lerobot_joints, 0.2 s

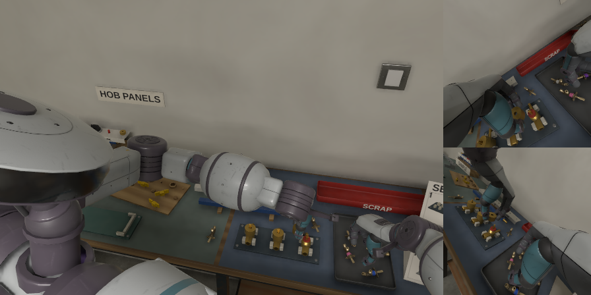R joints 111 66 -118 99 113 -26 -30, 689 -323 98, 3 12 -99, 70 70 11, 28, tips 21 24 153, 22 91 155, 9 54 93. L joints 86 12 -87 99 33 -100 101, 668 -145 102, 1 0 -100, -94 -33 -1, 27, tips 21 -33 153, 33 -79 154, 8 -81 154. Torso joints 525. Base. Camera -62 -386 954, 66 47 -59, 56 -83 -3
{"right_j1.pos": 110.8, "right_j2.pos": 66.3, "right_j3.pos": -118.2, "right_j4.pos": 99.5, "right_j5.pos": 113.5, "right_j6.pos": -26.1, "right_j7.pos": -30.0, "right_grip.pos": 24, "right_thumb_x.pos": 21.1, "right_thumb_y.pos": 24.5, "right_thumb_z.pos": 153.4, "right_index_x.pos": 21.7, "right_index_y.pos": 91.5, "right_index_z.pos": 154.6, "right_middle_x.pos": 8.8, "right_middle_y.pos": 54.4, "right_middle_z.pos": 92.7, "left_j1.pos": 85.8, "left_j2.pos": 11.9, "left_j3.pos": -86.7, "left_j4.pos": 98.6, "left_j5.pos": 33.4, "left_j6.pos": -100.5, "left_j7.pos": 100.9, "left_grip.pos": 23, "left_thumb_x.pos": 21.4, "left_thumb_y.pos": -32.6, "left_thumb_z.pos": 153.0, "left_index_x.pos": 33.3, "left_index_y.pos": -78.8, "left_index_z.pos": 154.2, "left_middle_x.pos": 8.3, "left_middle_y.pos": -81.2, "left_middle_z.pos": 154.4, "t1.pos": 524.6, "forward.pos": 0.0, "left.pos": 0.0, "turn_left.pos": 0.0}

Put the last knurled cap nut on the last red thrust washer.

{"right_j1.pos": 110.7, "right_j2.pos": 66.3, "right_j3.pos": -118.2, "right_j4.pos": 99.5, "right_j5.pos": 113.6, "right_j6.pos": -26.1, "right_j7.pos": -30.1, "right_grip.pos": 23, "right_thumb_x.pos": 21.2, "right_thumb_y.pos": 25.3, "right_thumb_z.pos": 153.0, "right_index_x.pos": 21.6, "right_index_y.pos": 90.8, "right_index_z.pos": 154.6, "right_middle_x.pos": 8.8, "right_middle_y.pos": 54.6, "right_middle_z.pos": 92.8, "left_j1.pos": 85.8, "left_j2.pos": 10.8, "left_j3.pos": -86.6, "left_j4.pos": 97.2, "left_j5.pos": 33.3, "left_j6.pos": -100.3, "left_j7.pos": 100.6, "left_grip.pos": 10, "left_thumb_x.pos": 22.1, "left_thumb_y.pos": -45.6, "left_thumb_z.pos": 150.0, "left_index_x.pos": 32.4, "left_index_y.pos": -73.0, "left_index_z.pos": 152.6, "left_middle_x.pos": 8.2, "left_middle_y.pos": -74.7, "left_middle_z.pos": 152.2, "t1.pos": 524.6, "forward.pos": 0.0, "left.pos": 0.0, "turn_left.pos": 0.0}
